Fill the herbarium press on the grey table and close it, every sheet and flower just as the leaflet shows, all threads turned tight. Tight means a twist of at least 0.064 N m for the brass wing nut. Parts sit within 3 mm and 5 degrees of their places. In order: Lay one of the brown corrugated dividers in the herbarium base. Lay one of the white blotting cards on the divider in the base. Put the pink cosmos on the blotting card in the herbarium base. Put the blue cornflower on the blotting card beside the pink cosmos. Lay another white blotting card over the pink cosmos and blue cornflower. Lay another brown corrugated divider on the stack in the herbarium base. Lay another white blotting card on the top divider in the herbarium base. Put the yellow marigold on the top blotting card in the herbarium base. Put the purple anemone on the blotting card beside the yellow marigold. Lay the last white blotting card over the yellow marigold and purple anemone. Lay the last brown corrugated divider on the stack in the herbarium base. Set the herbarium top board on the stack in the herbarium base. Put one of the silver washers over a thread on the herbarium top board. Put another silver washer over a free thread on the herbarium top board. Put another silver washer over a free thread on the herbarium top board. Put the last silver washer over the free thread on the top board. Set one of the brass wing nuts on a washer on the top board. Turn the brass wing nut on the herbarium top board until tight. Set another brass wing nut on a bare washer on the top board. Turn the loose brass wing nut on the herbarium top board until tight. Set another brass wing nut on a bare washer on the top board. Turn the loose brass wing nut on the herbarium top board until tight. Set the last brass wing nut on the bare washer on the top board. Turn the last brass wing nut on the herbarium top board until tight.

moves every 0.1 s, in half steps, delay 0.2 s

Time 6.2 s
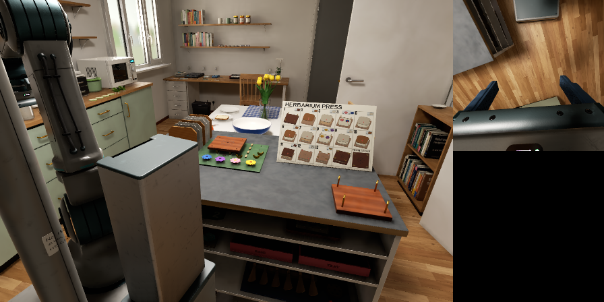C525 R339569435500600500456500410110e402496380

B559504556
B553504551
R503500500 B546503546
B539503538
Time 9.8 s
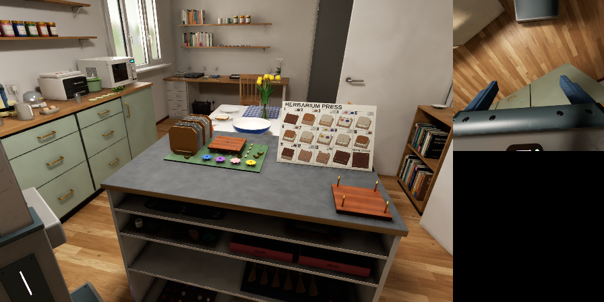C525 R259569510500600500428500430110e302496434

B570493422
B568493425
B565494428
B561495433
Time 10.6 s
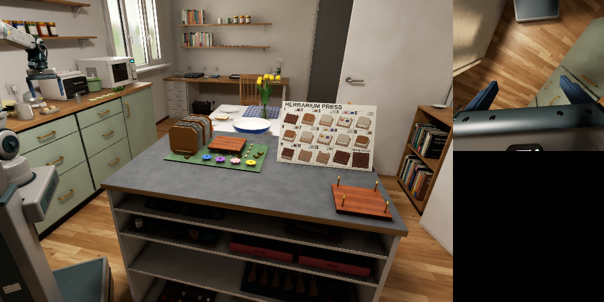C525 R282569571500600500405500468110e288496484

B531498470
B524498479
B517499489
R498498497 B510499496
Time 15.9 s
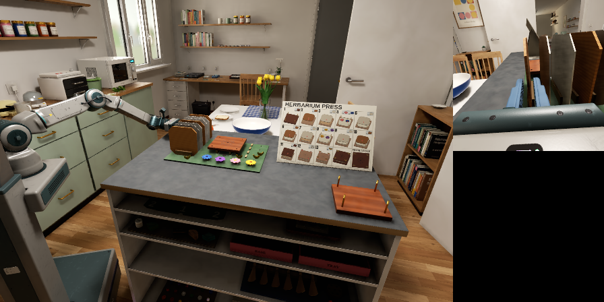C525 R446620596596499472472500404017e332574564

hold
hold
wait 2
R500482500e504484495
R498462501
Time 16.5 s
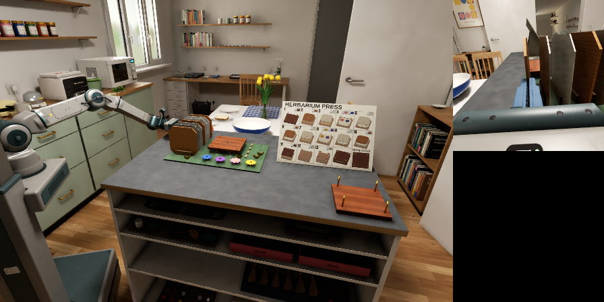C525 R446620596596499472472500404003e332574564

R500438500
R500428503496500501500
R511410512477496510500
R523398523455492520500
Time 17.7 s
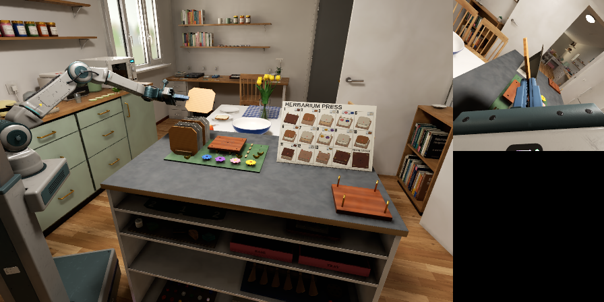C525 R446579592599510487500421439003e325536550

R432510404445486514500
R430510402453488511500
R429508403460488508500
R428506406465488507500
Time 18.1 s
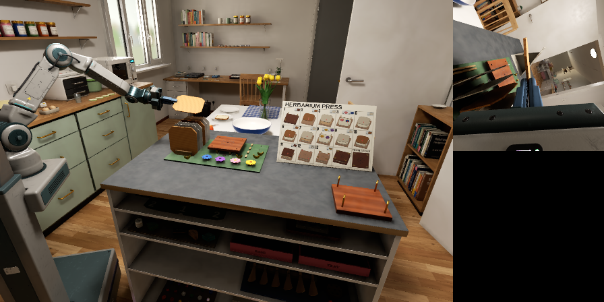C525 R432580572599516494514404476003e314518539

R439506421471490505500
R454504437480494503500
R476504465488498501500
hold
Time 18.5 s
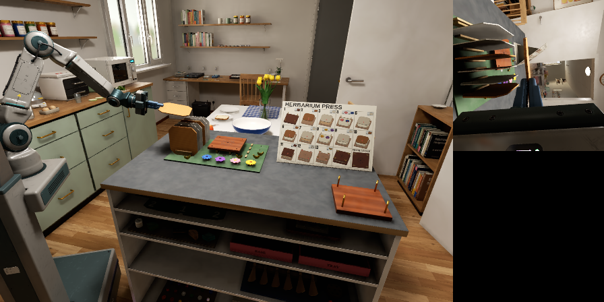C525 R419582556598519498519402498003e307509527

hold
hold
R499498498 B499500501
B491500507
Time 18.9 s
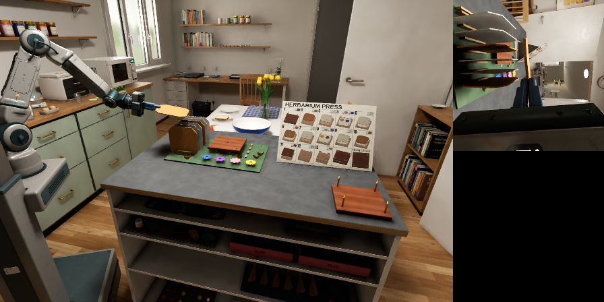C525 R418582554598519497519402500003e306508527

B476500517
B459499529
R501498494 B449499534
B449499535
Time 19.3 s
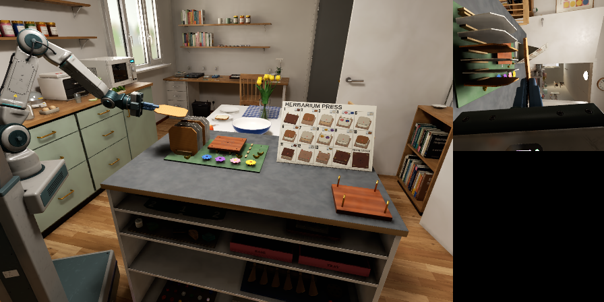C525 R416582552598519502519402501003e305508519

B457499529
B472500520
B488500508
B496500506
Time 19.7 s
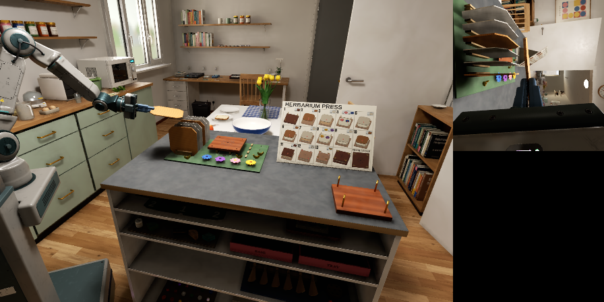C525 R412582545598519511519402502003e305508503

B495500515
B489500528
B484499540
R498500501 B479499549
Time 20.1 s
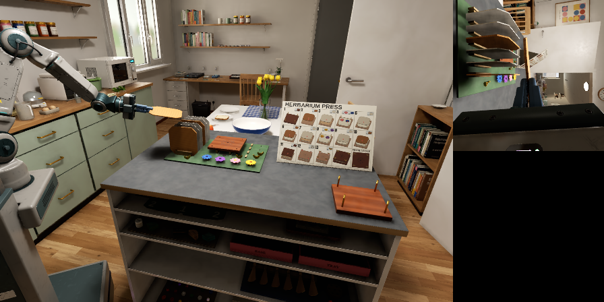C525 R410582547597519514519402503003e304508501

B476499557
B472498562
R500500500 B469498569
B467498575
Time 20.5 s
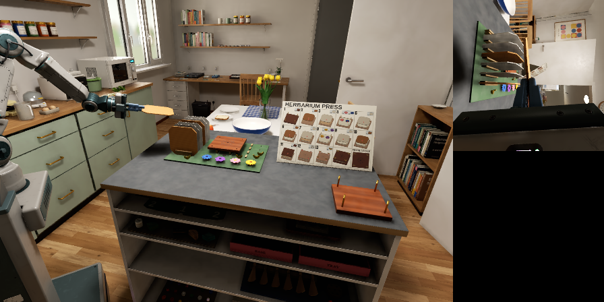C525 R395582555594519529518402506003e298508492

R500500500500498500500 B465498578
B464497583
B463497585
B463497586
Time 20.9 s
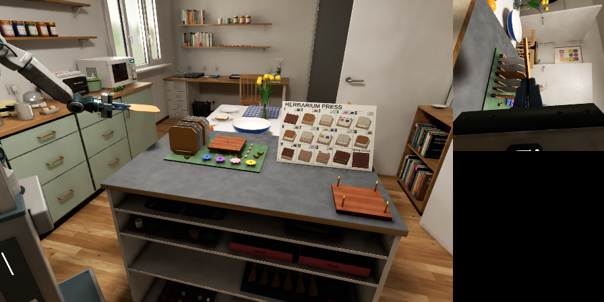C525 R374582561585519550516402510003e293508479

R498500501 B463497583
B464497582
B465497578
B467497573
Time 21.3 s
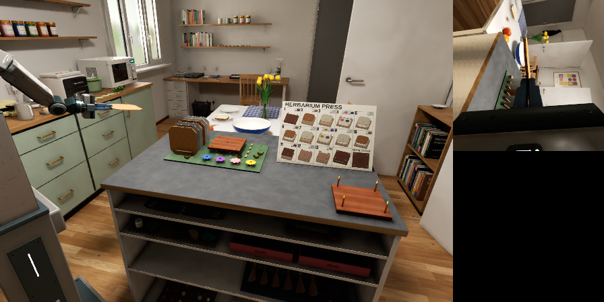C525 R349582563570519569513402513003e291508463

B470498566
R503500500 B474498559
B478498551
B481499544
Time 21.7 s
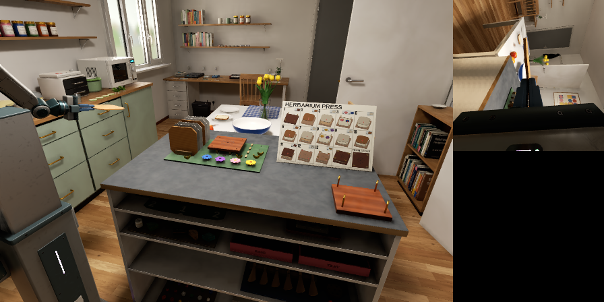C525 R330582560555519581511402516003e292508451

B485499534
B489499524
R501500502 B494499514
R503500500500502500500 B496499505
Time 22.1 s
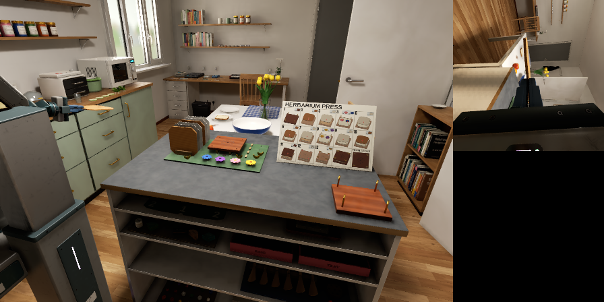C525 R320582557546519587509402517003e294508444

B492499502
B483499502
B471499502
B460499499
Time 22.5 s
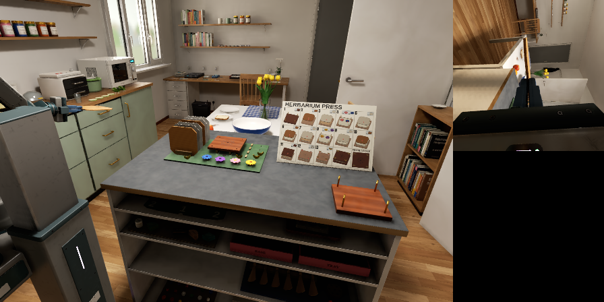C525 R321582556546519587509402517003e297508443

B451500497
B444500498
B438500499
B433500501
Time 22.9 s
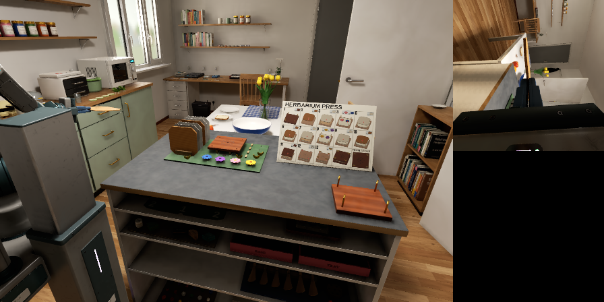C525 R336582552545519587509402517003e309508439

B429500501
B428500501
B428500502
B430500502
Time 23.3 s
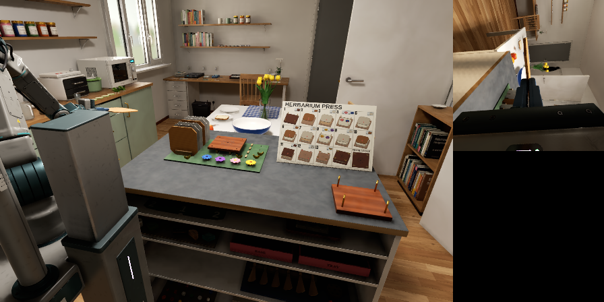C525 R365582544544519588508402517003e342508431

B433501502
B438501502
B444501502
B452501504
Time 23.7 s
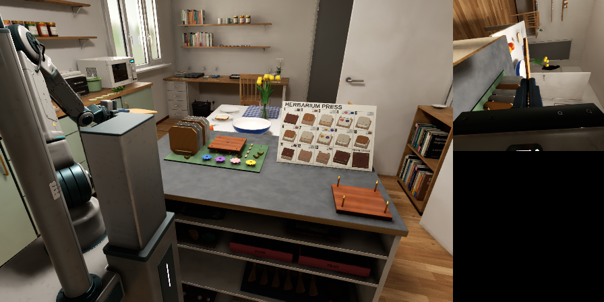C525 R391582537544519588508402517003e369508424

B461501503
B470501503
B480500503
hold
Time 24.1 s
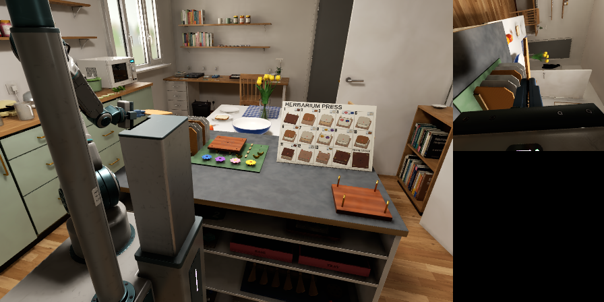C525 R407582533543519588508402517003e385508420

hold
hold
hold
hold
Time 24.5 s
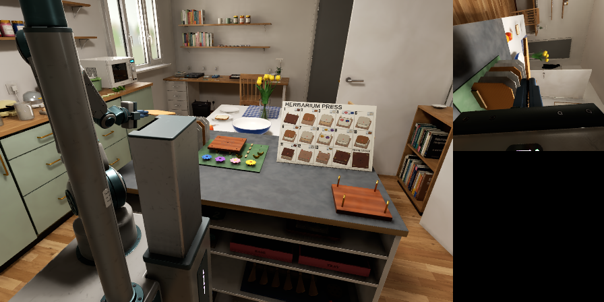C525 R408582533543519588508402517003e387508419

hold
R530506487498510501500
R567510472498522501500
R603514457497534502500
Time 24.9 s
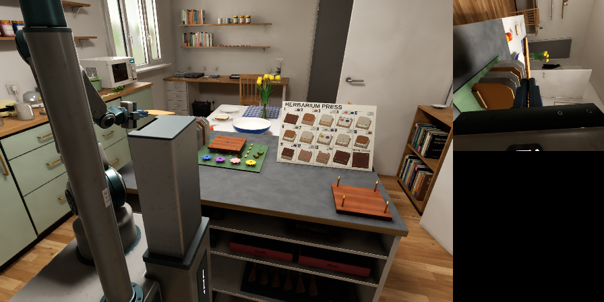C525 R410582532545519587509402517003e387508419

R621518448497540502500
R631520441497544502500
R631520441498544501500
R631520441498544501500
